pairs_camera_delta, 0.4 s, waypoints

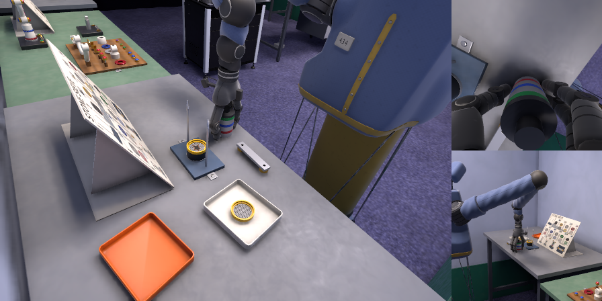R -7 -75 866, -8 75 65, 49 -54 68, 59, tips 0 -42 176, 15 39 178, -15 40 178. Base. Camera 1347, 8 -76 -65

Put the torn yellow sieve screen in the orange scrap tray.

position x=+0 y=-5 z=-4 rotation rx=-0.2 ry=+0.5 rz=+0.1 grip=+9 thumb thumb_x=+0 thumb_y=-3 thumb_z=+0 index index_x=+0 index_y=+7 index_z=+0 middle middle_x=+0 middle_y=+6 middle_z=+0 | base forward=+0 left=+0 turn_left=+0.0
